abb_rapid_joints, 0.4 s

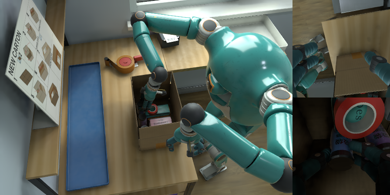R joints 106 64 -87 128 66 -82 19, 462 -157 88, 34 -11 -93, 28 96 -1, 24, tips 0 -22 146, 12 20 147, -12 20 147. L joints 117 76 -69 111 -71 99 36, 449 208 274, 1 1 -100, 88 -47 0, 72, tips 0 46 146, 12 -44 146, -12 -44 147. Torso joints 411. Base. Camera 726 508 1144, -23 -54 -81, -91 42 -2
T_ROB_R: MoveAbsJ [106.0,63.6,-87.0,128.2,65.9,-82.0,18.6], vmax, fine, tool0;
T_ROB_R: g_MoveTo 24.4;
T_ROB_R: Set_thumb [0.0,-21.5,145.8];
T_ROB_R: Set_index [11.5,19.8,146.7];
T_ROB_R: Set_middle [-11.5,20.3,146.8];
T_ROB_L: MoveAbsJ [117.4,76.2,-68.5,111.2,-70.5,99.4,35.8], vmax, fine, tool0;
T_ROB_L: g_MoveTo 72.5;
T_ROB_L: Set_thumb [0.0,45.6,145.8];
T_ROB_L: Set_index [11.5,-43.9,146.4];
T_ROB_L: Set_middle [-11.5,-44.1,146.8];
Set_torso [411.4];
Set_base [0.0,0.0,0.0];

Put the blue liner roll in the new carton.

T_ROB_R: MoveAbsJ [104.8,63.1,-87.6,127.9,64.2,-81.5,19.0], vmax, fine, tool0;
T_ROB_R: g_MoveTo 21.6;
T_ROB_R: Set_thumb [0.0,-19.5,145.3];
T_ROB_R: Set_index [11.5,18.6,146.4];
T_ROB_R: Set_middle [-11.5,18.8,146.5];
T_ROB_L: g_MoveTo 72.6;
T_ROB_L: Set_thumb [0.0,46.1,145.0];
T_ROB_L: Set_index [11.5,-43.9,146.5];
T_ROB_L: Set_middle [-11.5,-44.0,146.8];
Set_base [0.0,0.2,0.0];
